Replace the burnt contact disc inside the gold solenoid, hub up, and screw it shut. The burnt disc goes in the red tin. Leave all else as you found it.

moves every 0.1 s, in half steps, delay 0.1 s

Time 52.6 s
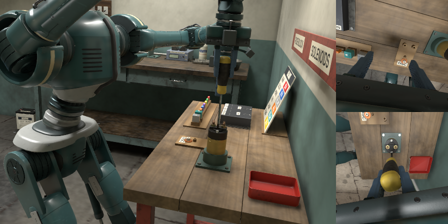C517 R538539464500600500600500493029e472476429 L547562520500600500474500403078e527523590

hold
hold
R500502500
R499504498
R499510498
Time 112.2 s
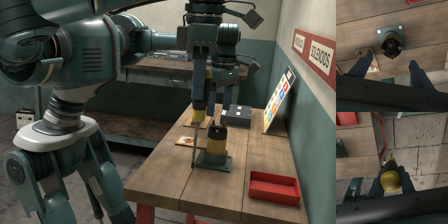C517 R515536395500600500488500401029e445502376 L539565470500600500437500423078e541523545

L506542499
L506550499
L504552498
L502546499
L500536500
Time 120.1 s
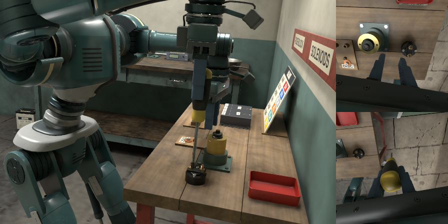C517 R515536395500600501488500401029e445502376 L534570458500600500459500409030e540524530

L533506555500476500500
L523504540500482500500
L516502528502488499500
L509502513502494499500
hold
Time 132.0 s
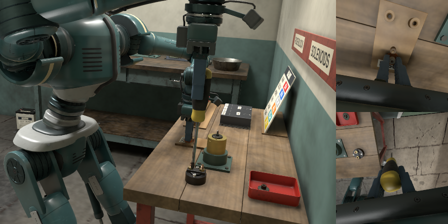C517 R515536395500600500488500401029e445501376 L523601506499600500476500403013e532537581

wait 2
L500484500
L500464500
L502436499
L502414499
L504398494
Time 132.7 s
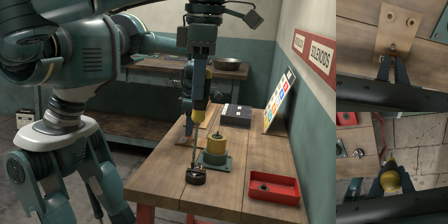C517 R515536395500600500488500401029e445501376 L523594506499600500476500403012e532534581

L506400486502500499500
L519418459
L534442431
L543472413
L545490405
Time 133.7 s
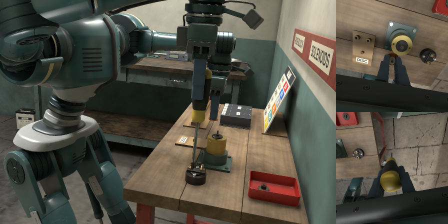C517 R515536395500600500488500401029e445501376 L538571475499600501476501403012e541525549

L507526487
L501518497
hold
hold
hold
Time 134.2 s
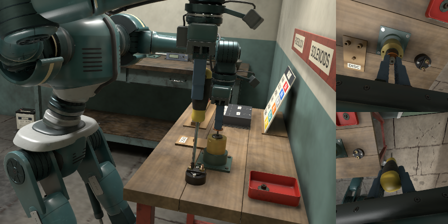C517 R515536395500600500488500401029e445501376 L540576470500600500476500403012e541528545

L500502500
L500506500
L500508500
L501508502
L501508502
L500508500
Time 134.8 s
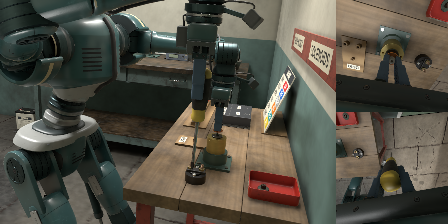C517 R515536395500600500488500401029e445501376 L540577470500600500476500403012e541528545

L500510500
L500508500
L500508500
L500508500
L500508500
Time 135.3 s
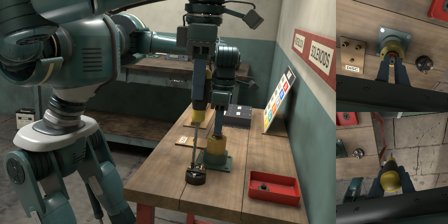C517 R515536395500600500488500401029e445501376 L540579470500600500476500403012e541529545

hold
hold
L500500500
hold
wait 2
L500500500500500500518
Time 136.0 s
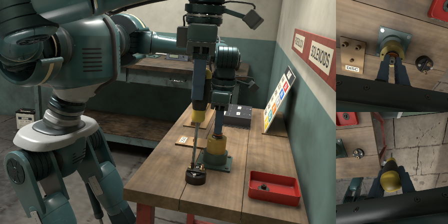C517 R515536395500600500488500401029e445501376 L540579470500600500476500403012e541530545

hold
hold
hold
L500496500
L500484500
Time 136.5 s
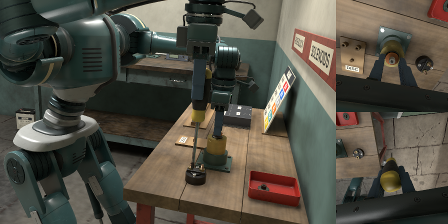C517 R515536395500600500488500401029e445501376 L540579470500600501476500403030e541529545

L497470495500502500540
L489456479499510498540
L477456460500518500540
L464474438500528500536
L456494424500532500500
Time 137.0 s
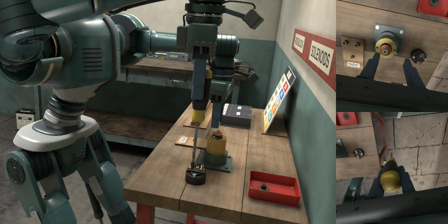C517 R515536395500600500488500401029e445501376 L537571465500600500467500406056e541526541

L454504420500536500500
L456512424500534500500
L457530430498532501500
L466546443498526501500
L481556467498516501500
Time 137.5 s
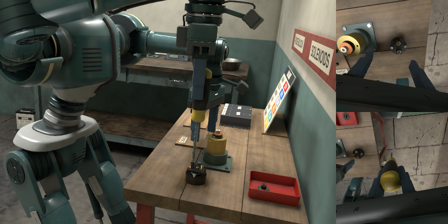C517 R514536395500600500488500401029e445501376 L526575445500600500441500420079e538526521

L491554487
L496542497
L500526500
L500512500
hold
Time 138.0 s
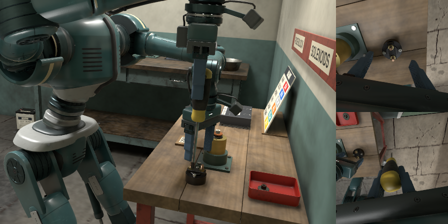C517 R515536395500600500488500401029e445501376 L524586442499600500437500422079e536532516

hold
L500512500
L500526500
L501546502
L498556501
L498560501
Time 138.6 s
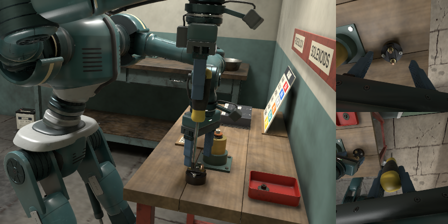C517 R515536395500600500488500401029e445501376 L524591442500600500437500422079e535535517

L500552500
L500538500
L500524500
L500512500
hold
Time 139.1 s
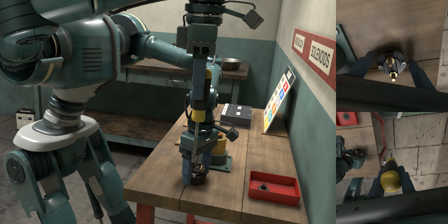C517 R515536395500600500488500401029e445501376 L524603442500600500437500422079e534541516

hold
L500500500500500500460
L500500500500500500460
L500500500500500500460
L500500500500500500460
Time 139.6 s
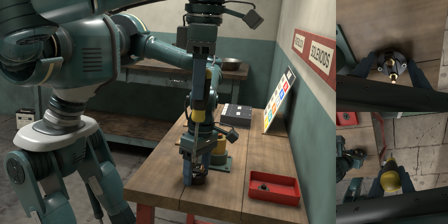C517 R515536395500600500488500401029e445501376 L524603442500600500437500422066e534541516

L500500500500500500460
L500500500500500500490
L500500500500500500490
L500500500500500500490
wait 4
L500482500
L500462500
L500434500
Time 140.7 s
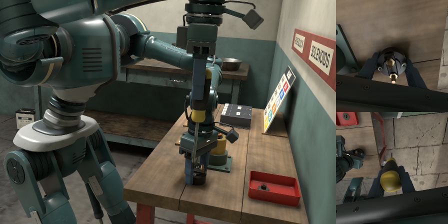C517 R515536395500600500488500401029e445501376 L524602442500600500437500422055e534540516

L500414500
L502396499
L504394503502500499500
L514404522502496499500
L528420546500490500500
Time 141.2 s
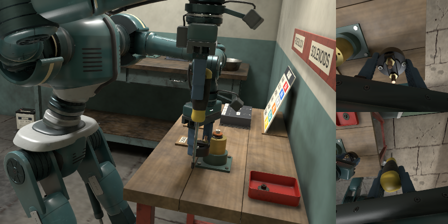C517 R515536395500600500488500401029e445501376 L524580442500600500437500422055e536529517

L543452570500486500500
L551480586501484502500
L553496590501482502500
L552502588500482500500
L538520566502488499500
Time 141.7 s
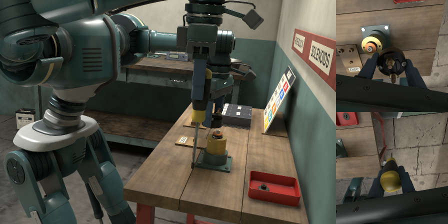C517 R515536395500600501488500401029e445501376 L535569460499600500447499415055e541524535

L523538540502492499500
L508542516
L503532505
L500516500
L500506500
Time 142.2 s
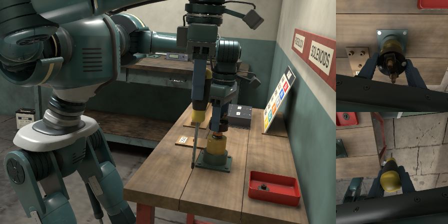C517 R515536395500600500488500401029e445501376 L541576470500600500453500412055e541528545

hold
hold
L500502500
L500506500
L500510500
L500510500
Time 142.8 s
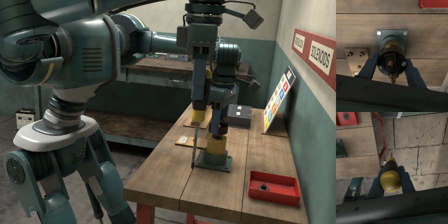C517 R515536395500600500488500401029e445501376 L541578470500600500453500412055e541529545

L500510500
L498510501
L498510501
L500510500
L500508500
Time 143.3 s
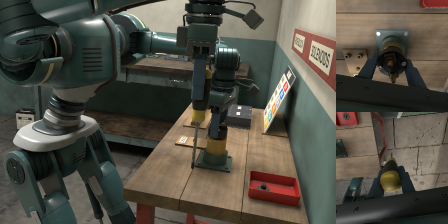C517 R515536395500600500488500401029e445501376 L540581470500600500453500412055e541530545

L500508500
L500506500498504501500
L500502500498510501500
L500502500500516500500
L500502500500518500500
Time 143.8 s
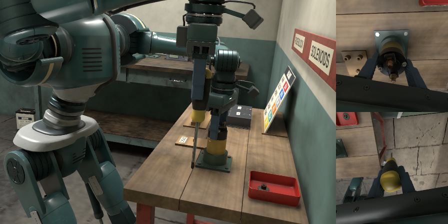C517 R514536395500600500488500401029e445501376 L540582470500600500449500414055e541531546

L500502500500518500500
L500502500500518500500
L500502500500514500500
hold
hold
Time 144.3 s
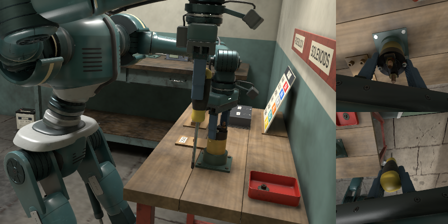C517 R515536395500600500488500401029e445501376 L541582470500600500437500422055e541531545

L500500500
hold
hold
hold
L500500500500500500519
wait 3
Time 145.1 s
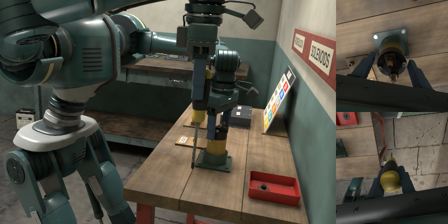C517 R515536395500600500488500401029e445501376 L541582470500600500437500422074e541531545

hold
L500486500
L500468500
L501438506
L502418517
L508426550
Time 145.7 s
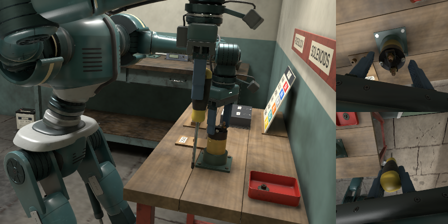C517 R515536395500600500488500401029e445501376 L541575470500600500437500422074e541528546

L510452589
R504498516 L514476614501500502500
R511494535 L514486623
R521490563 L514492619
R530488588 L514494619
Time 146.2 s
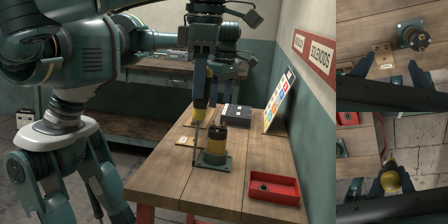C517 R515535398500600500488500401029e447501377 L543563493500600499437499422074e538523567

R535486608 L513494604
R539484615 L508494586
R541484619e562474565 L507494562
R539484619 L506496542
R538484618 L503498523
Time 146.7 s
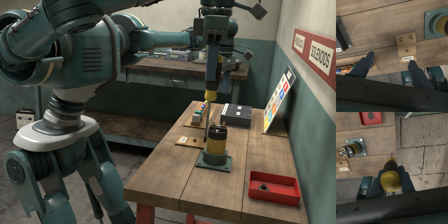C517 R524532425499600500488500401029e462496389 L546562517500600500437499422074e528524589

R541484619
R541484619
R539486615
R531504594
R521526568
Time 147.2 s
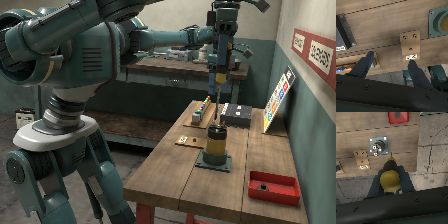C517 R535528456499600500488500401029e476492412 L546562520500600500437500422074e526524591

R513538534
R505534511
R500522500
hold
hold
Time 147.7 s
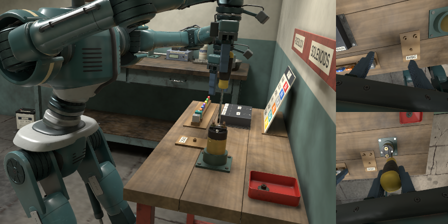C517 R538535465500600500488500401029e480495419 L546562520500600500437500422074e526524591

R500500500
hold
R500504500
R500510500
R500514500
R500514500
R500512500499500498500
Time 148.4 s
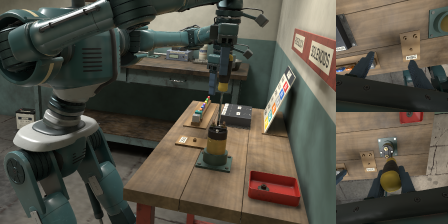C517 R537537465500600500488500401029e481496418 L546562520500600500437500422074e526524591

R500510500
R500508500
R500508500
R500508500e500498500
R500508500e500498500
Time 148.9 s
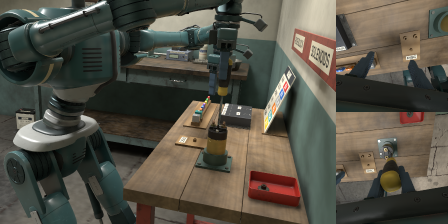C517 R537540465501600500488500401029e481497417 L546562520500600500437500422074e526524591

Re500498500
hold
hold
R502506499500544500500
R503506501500588500500
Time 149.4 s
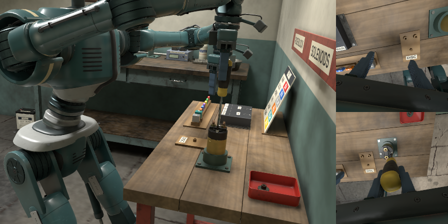C517 R537540465500600500486500401029e481497417 L546561520500600500437500422074e526524591

R503506501500608500500
R503506501500610500500
R504506500500610500500
R504504500500612500500e495482507
R504506498500612500500
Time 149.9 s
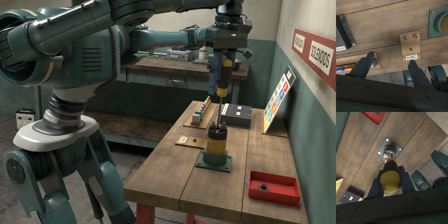C517 R538540466500600500411500454029e480494418 L546561520500600500437500422074e526524591

R504506498500612500500
R504506498500612500500
R504506498498612501500
R503504496498610501500e492480511
R503502496498610501500
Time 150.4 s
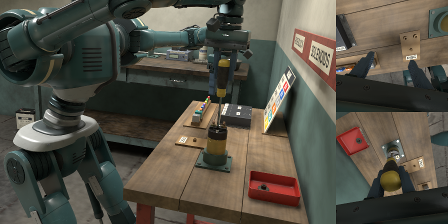C517 R538540466500600501413499549029e479491420 L546562520500600500437500422074e526524591

R503502496498610501500
R501502497498608501500
R500502496498610501500
R500502496498610501500
R500502496498610501500e489474514
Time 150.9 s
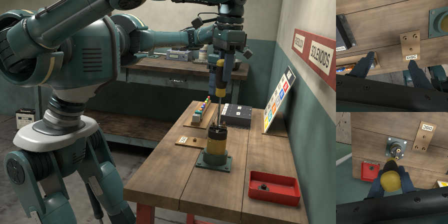C517 R538541465500600501492499600029e477486422 L546561520500600500437500422074e526524591

R499502498498610501500
R499502498498608501500
R499502498498608501500
R499502498498608501500
R499502498498610501500
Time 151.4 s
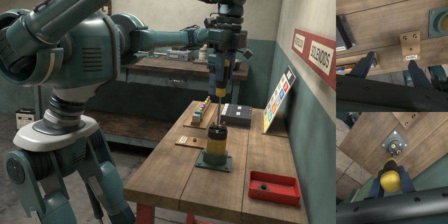C517 R538541464500600501579500562029e474480425 L546562520500600500437500422074e526524591

R497502499500610500500
R497502499500602500500e488478524
R500502500500564500500
R503502501498526501500
hold
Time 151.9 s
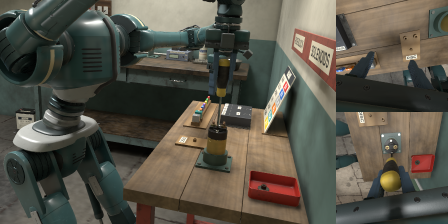C517 R538541464500600501599500489029e471476429 L546562520500600500437500422074e526524591

hold
R499496498
R500492500
R500488500
R500490500499494498500
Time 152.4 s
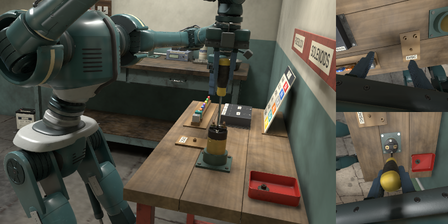C517 R538540464500600500599500488029e471475430 L546562520500600500437500422074e526524591

R502492499499464498500
R502494499500430500500
R502498499500402500500
R502500499500386500500
R501500502497382499500
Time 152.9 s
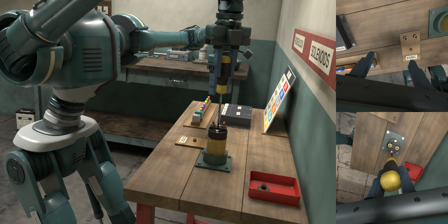C517 R538539464500600500591500541029e472477427 L546561520500600500437500422074e526524591

R503500501499380498500
R501502502500380500500e511518487
R501502502500378500500
R502500504499378498500
R501500502499380498500
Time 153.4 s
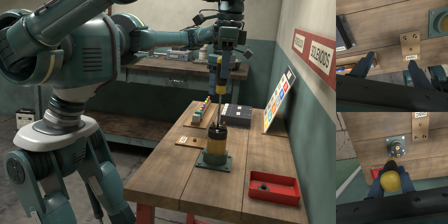C517 R538539465500600500507500600029e475483423 L546561520500600500437500422074e526524591

R499500503499378498500
R499500503500380500500
R499500503498378501500
R499500503497378499500e507514496
R497500504499380498500
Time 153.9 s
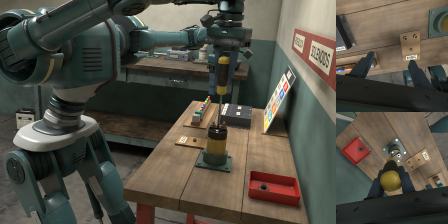C517 R539539465500600500414500552029e478489420 L546562520500600500437500422074e526524591

R496500502500380500500
R497500499500378500500
R498500501500378500500
R498500501500378500500
R497500499499382498500e503510496
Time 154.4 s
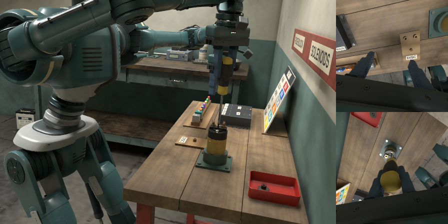C517 R538539466500600500415500448029e480493418 L546562520500600500437500422074e526524591

R497500499499392498500
R497500499497406499500
R499500498498428501500
R500500500500448500500
R500500500500472500500
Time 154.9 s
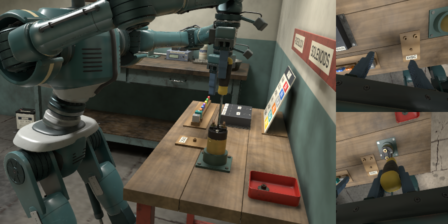C517 R538539465500600500480500402029e481496418 L546561520500600500437500422074e526524591

R500500500500490500500
R500500500
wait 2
R498502501
R498506501
R500510500
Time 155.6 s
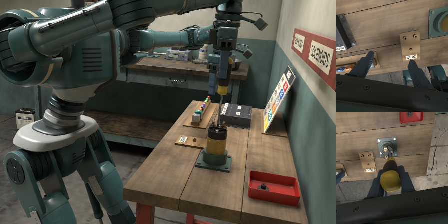C517 R537539465500600500488500401029e481497418 L546562520500600500437500422074e526524591

R500514500500508500500
R500510500500544500500
R501508502500582500500
R503508501501604502500
R503508501501610502500e496484505
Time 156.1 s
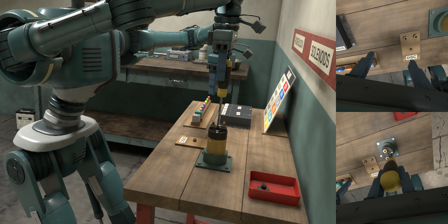C517 R537540466501600500460500408029e481497417 L546561520500600500437500422074e526524591

R503508501500610500500
R503508501500610500500
R504508500501612502500
R504508498501612502500
R502508499500612500500
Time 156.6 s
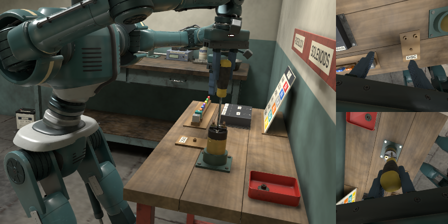C517 R538541466500600501402500481029e479493418 L546561520500600500437500422074e526524591

R502508499498610501500
R504506498499610503500e492482511
R503506496501610502500
R501506497500610500500
R501506497498610501500
